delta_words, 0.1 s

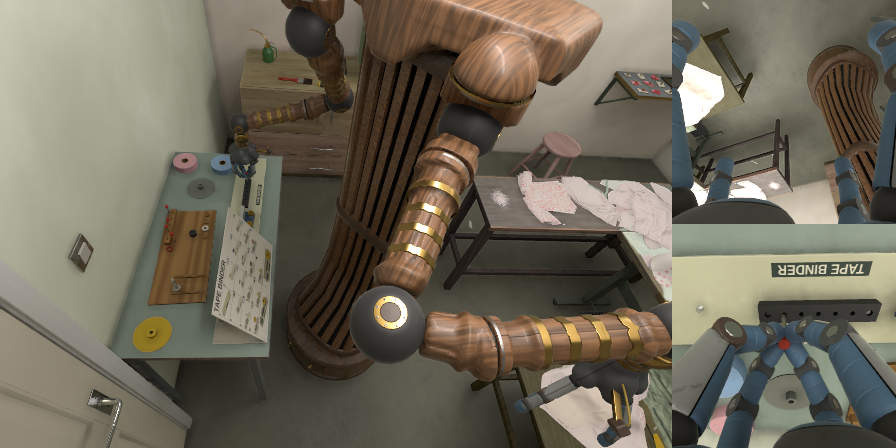R -295 1235 1204, -1 100 1, -69 0 -72, 7, tips 0 -13 178, 13 0 179, 0 14 178, -13 0 179. L 535 737 191, 0 100 0, -91 0 -42, 195, tips 0 110 179, 110 0 179, 0 -110 179, -110 0 179. Base. Camera 1339, 8 79 60, 100 -10 0

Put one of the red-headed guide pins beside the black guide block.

R left 1 down 5 tipaway 0 close 7t500512494i483499490m501484491r517501490 B500500500
